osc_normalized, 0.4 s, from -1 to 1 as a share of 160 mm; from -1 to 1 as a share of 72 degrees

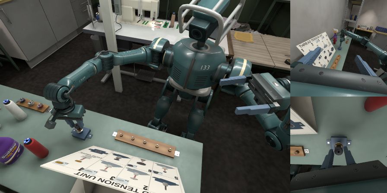R 600 -357 927, 0 1 -100, 42 -91 -1, 32. L 398 159 1200, 45 -87 -20, -89 -44 -7, 110. Base. Camera 776 65 1509, -60 -30 -74, -46 89 2

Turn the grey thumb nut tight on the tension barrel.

[-0.001, -0.003, 0.001, 0.003, -0.003, 0.668, 0.42, 0.000, 0.000, 0.000, 0.000, 0.000, 0.000, -1.00, 0.000, 0.000, 0.000]
